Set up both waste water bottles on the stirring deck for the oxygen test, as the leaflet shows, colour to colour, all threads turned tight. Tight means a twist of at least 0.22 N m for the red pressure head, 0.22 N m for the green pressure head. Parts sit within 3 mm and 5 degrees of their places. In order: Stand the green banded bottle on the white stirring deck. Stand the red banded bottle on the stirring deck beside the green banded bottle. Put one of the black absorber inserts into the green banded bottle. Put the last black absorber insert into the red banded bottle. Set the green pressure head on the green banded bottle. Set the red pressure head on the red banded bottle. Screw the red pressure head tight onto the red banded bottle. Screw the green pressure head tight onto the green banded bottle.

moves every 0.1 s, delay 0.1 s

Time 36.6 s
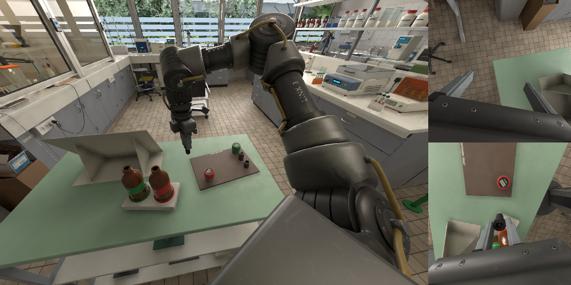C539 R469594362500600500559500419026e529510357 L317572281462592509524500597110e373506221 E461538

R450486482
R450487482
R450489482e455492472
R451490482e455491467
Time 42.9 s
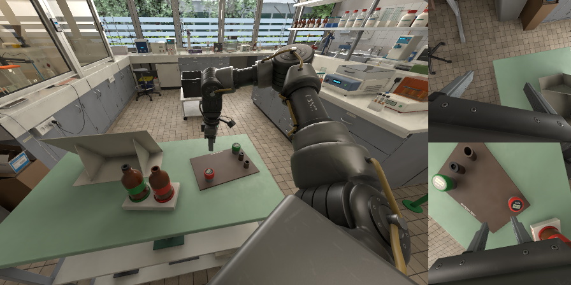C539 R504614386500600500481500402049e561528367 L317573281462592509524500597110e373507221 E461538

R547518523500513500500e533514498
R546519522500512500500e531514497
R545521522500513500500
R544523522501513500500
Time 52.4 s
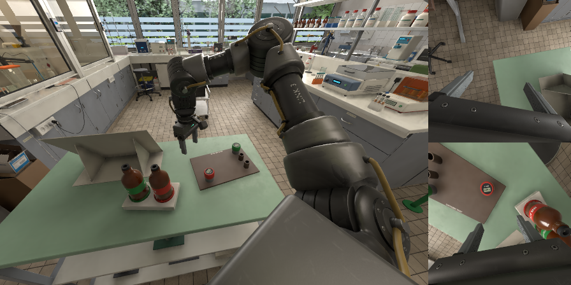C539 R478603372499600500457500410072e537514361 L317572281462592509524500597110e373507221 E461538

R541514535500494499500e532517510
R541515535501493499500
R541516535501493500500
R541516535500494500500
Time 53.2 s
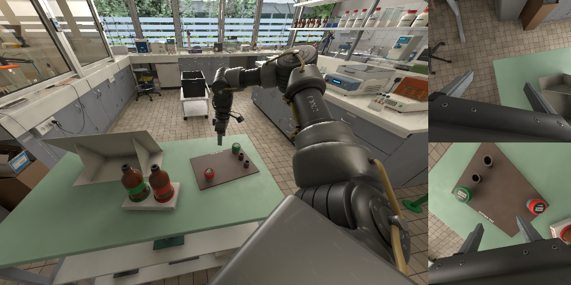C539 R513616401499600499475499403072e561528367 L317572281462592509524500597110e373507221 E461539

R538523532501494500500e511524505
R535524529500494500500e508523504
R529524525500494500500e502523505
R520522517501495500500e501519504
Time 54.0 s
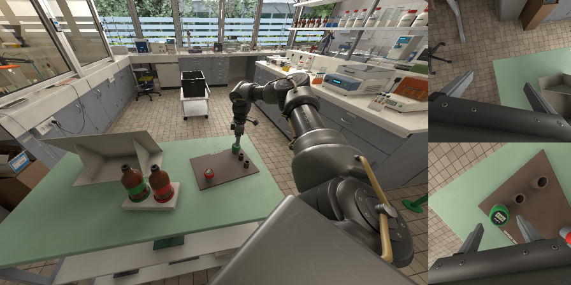C539 R535634420499600500490500400072e565544370 L317573281462592509524500597110e373507221 E461538

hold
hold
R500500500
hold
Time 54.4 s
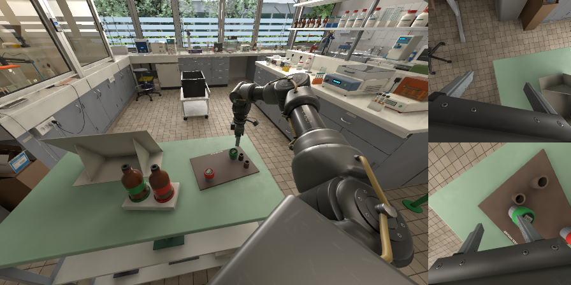C539 R535634420499600500490500401072e566544370 L317573281462592509524500597110e373507221 E461538

hold
R497494493500490499500
R494489486500478499500
R490491475500465500500
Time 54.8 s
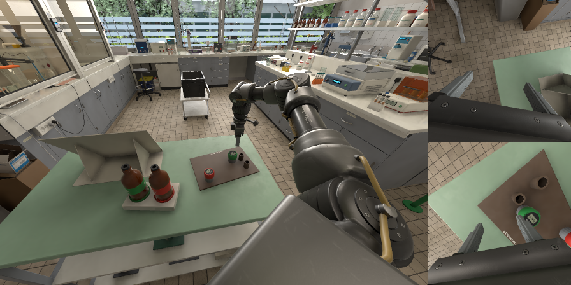C539 R535633419500600500495500400072e566543370 L317573281462592509524500597110e373507221 E461538

R487498468500458500500
R489505473500462500500e510502498
R493510483499472500500e505507500
R497517493499485500500
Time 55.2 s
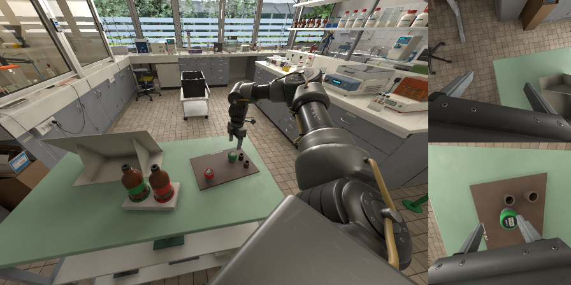C538 R530632407500600500552500414072e572541369 L317572281462592509524500597110e373507222 E461538

R498522499
R500528500e500519503
R500530500500500500493e500522503
R501526499
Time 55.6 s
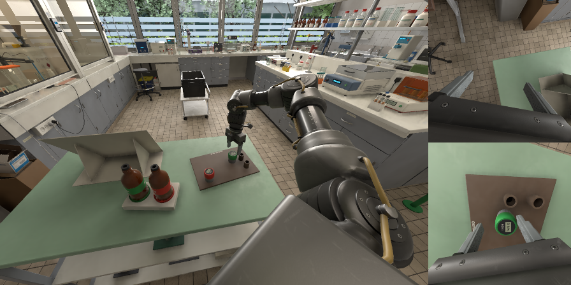C539 R529642406500600500559500419072e571548370 L317572281462592509524500597110e373507221 E461538

R500517500500500500466
R499508501
hold
hold
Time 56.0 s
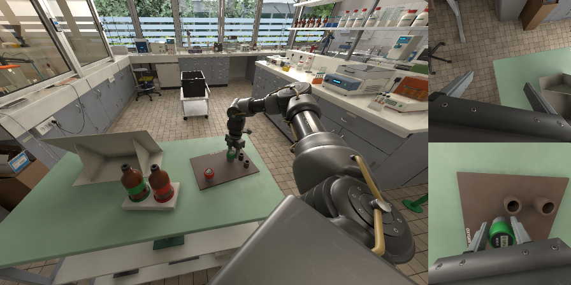C539 R529648406501600500559499419047e570551370 L317572281462592509524500597110e373506221 E461538

hold
hold
R499495500
R499487500
R495476497500499501500
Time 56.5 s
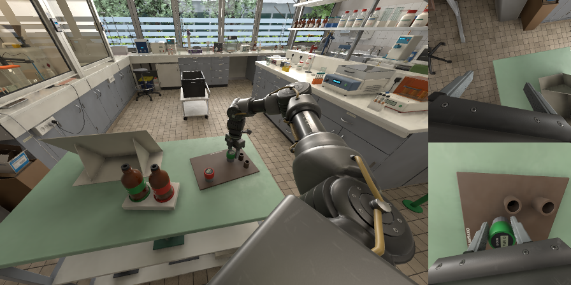C539 R529647406500600500559500419047e570550370 L317572281462592509524500597110e373506221 E461538

R489467493500496501500
R478460487500493500500
R469459482500492499500
R461462479500491499500
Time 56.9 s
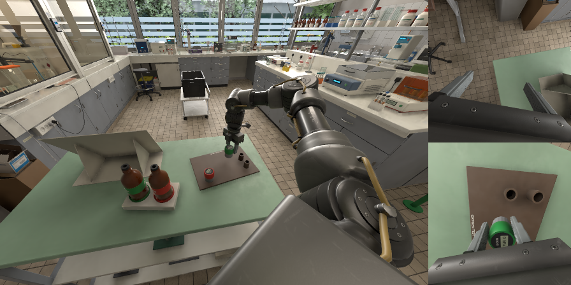C539 R524635403499600500563500423047e570544369 L316572281462592509524500597110e373506221 E461538

R458465477500491500500e475477500
R457468476500491500500e472470497
R457471475500491500500e468472496
R456473475499491500500e466478496
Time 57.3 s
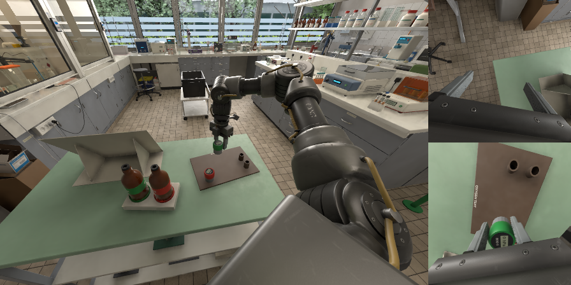C539 R505619393500600501574500433047e557531368 L317572281462592509524500597110e373507221 E461538

R454474474499491500500e464476493
R454476475500491501500e462474490
R453477474500491501500e461477489
R454478473499491500500
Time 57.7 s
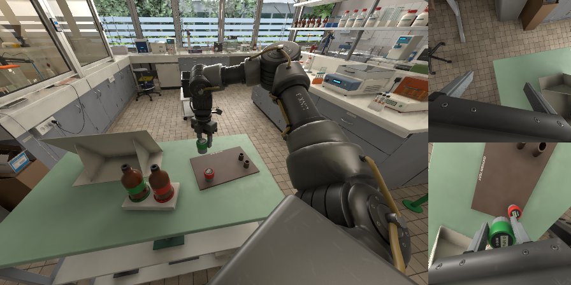C539 R486608382500600501582500443047e541520364 L317572281462592509524500597110e373506221 E461539

R454479473500491500500
R452480474500490500500
R452481474500490500500e457483479
R452481473500491500500e456481474
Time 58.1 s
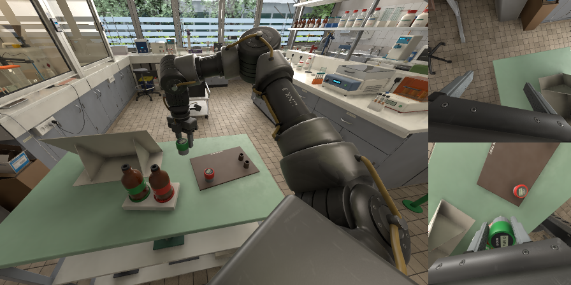C539 R468600372500600500589500454047e527516360 L317572281462592509524500597110e373507221 E461538

R452482472500491501500e457485473
R451484472500491501500
R452486474500491501500
R451488474500491500500
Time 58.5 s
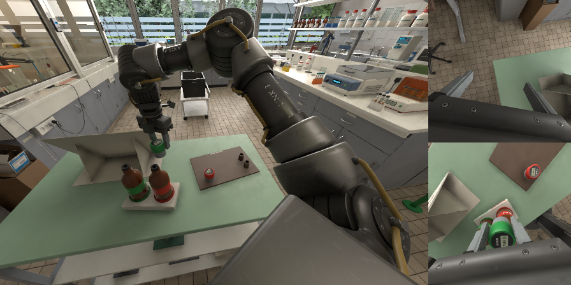C539 R445592359500600500595500468047e503510345 L317572281462592509524500597110e373506222 E461538

R451491473500491500500
R454496474500491500500
R459500476500491501500
R471507484500493501500
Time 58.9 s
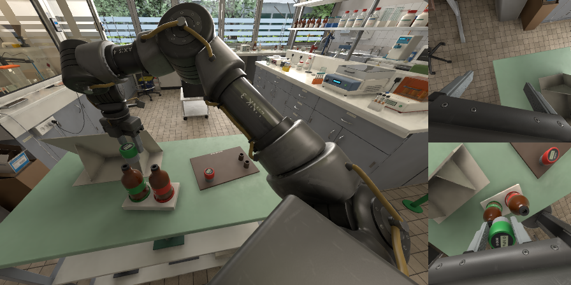C539 R425589348500600500598500481047e485512330 L317572281462592509524500597110e374506222 E461538

R484511492500495500500
R494509497500497500500
R499504500
hold
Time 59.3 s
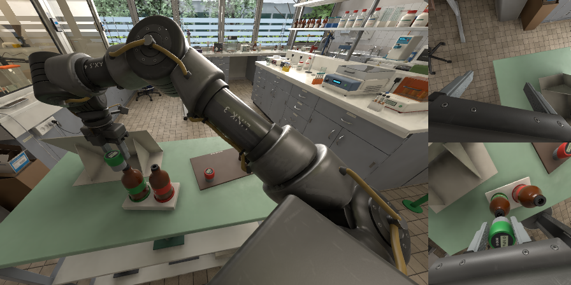C539 R418593344500600500599500487047e480515327 L317572281462592509524500597110e374506221 E461538

hold
hold
hold
R501503500
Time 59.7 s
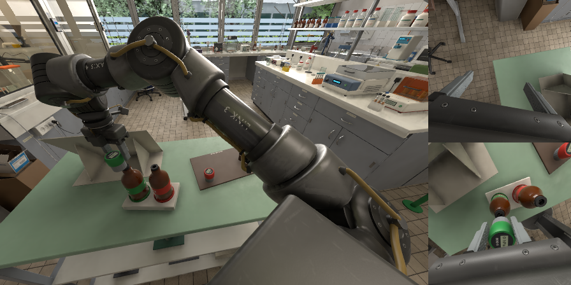C539 R418593344500600500599500487047e480515327 L317572281462592509524500597110e374506221 E461538

R501507500
R501510499
R500511499
R500511500
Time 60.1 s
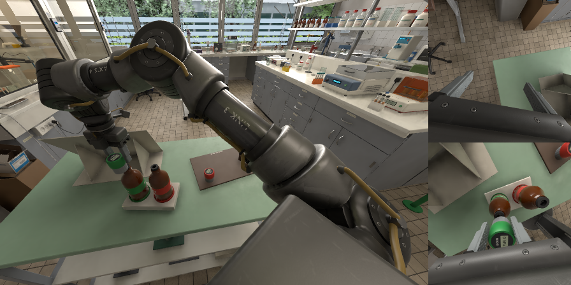C539 R418597344500600500599500487047e480517329 L317572281462592509524500597110e373506221 E461538

R500511500
R500514501
R500516501
R500513504
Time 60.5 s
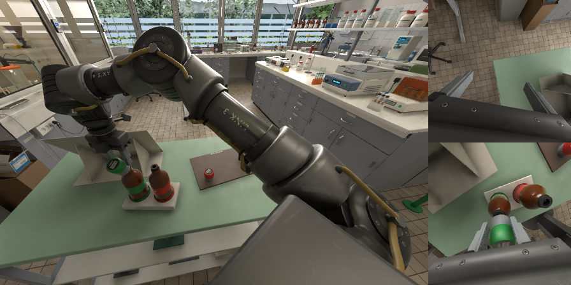C538 R418599344500600500599500487044e480518330 L316572281462592510524500597110e373507222 E461538

R500506502
R501504501
hold
hold
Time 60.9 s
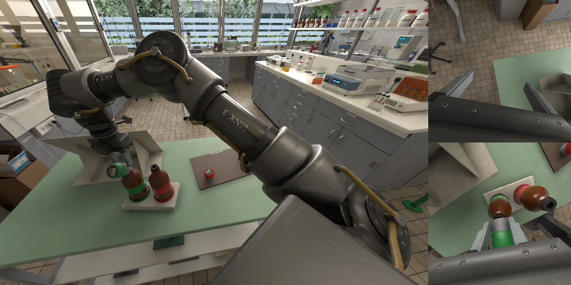C538 R418601344500600500599500487039e480519331 L317572281462592509524500597110e373507222 E461538

hold
R500500501
hold
hold
hold
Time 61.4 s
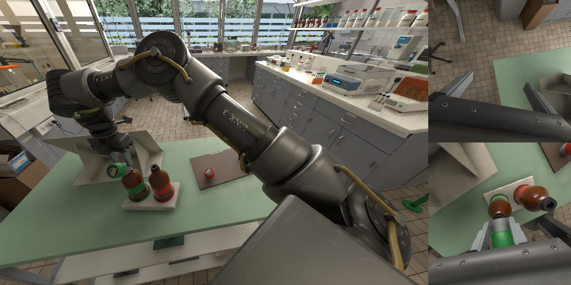C539 R418601344500600500599500487039e480519331 L317572281462592509524500597110e373507222 E461538

hold
L504502500500502502500
R500500500 L509504501501505504492
L514505501501506505500
L516505501502507505485
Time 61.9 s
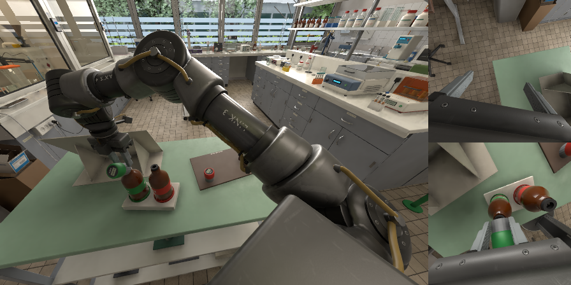C539 R418601344500600500599500487039e480519330 L319573281459591512528500596105e372506217 E461538

L518506503502509506500
L520508503503510507492
L522509504503510507500e492506480
L525509504504511507493e491509482
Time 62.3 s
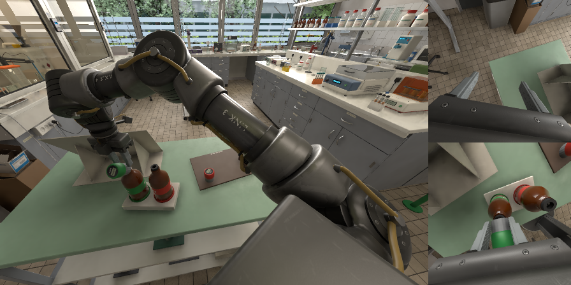C539 R418601344500600500599500487039e480519330 L326576282453586519538500592087e371506211 E461538

L527510505505512508500e490512483
L530510507505513508492e489515485
L531511508506513508500e491514490
L532512509507514509500e493512493
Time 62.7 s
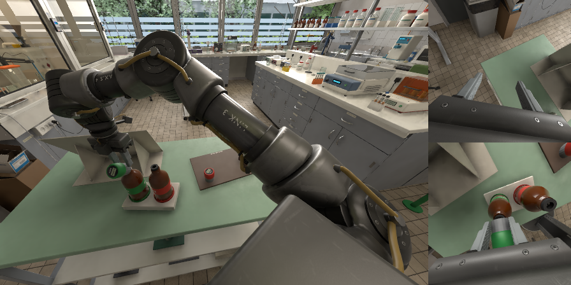C539 R418601344500600500599500487039e480519330 L339580285448578535556500583072e366512203 E461538

L534512511507514509500
L535512512507515508500
L536512513508515508500
L538513514509516508500
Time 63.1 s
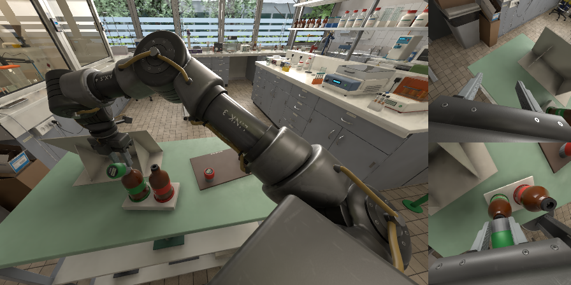C539 R418601344500600500599500487038e480519330 L353585290448566554572500569072e363516202 E461538

L538512515510516507500
L538512515511516507500e490524503
L539512516511516506500e487533500
L538511516511516505500e483548493
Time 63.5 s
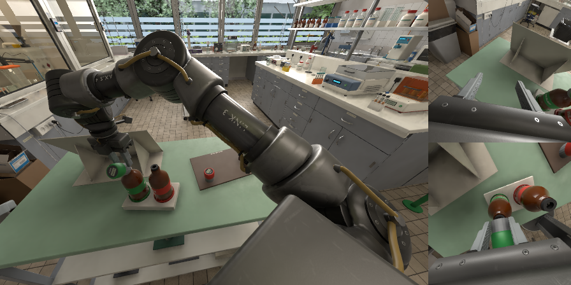C539 R418601344500600500599500487038e480519330 L370591296456551574586500551072e359527205 E461539

L535509516511515505500
L531508514510514504500
L530507514510513503500
L529504514511513503500e498579480
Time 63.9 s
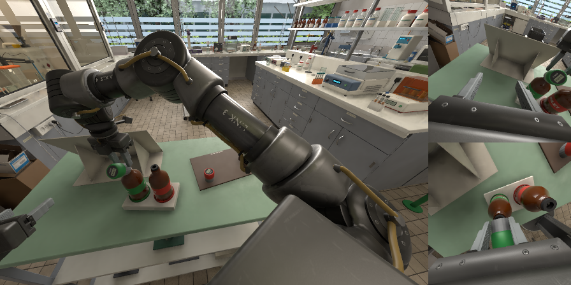C539 R418601344500600500599500487038e480519331 L384595303470537588595500532072e354555198 E461538

L528504515511514503500e504574485
L527503516512514503500e508563494
L527503517512514502500e511554501
L527503517512514501500e511542506
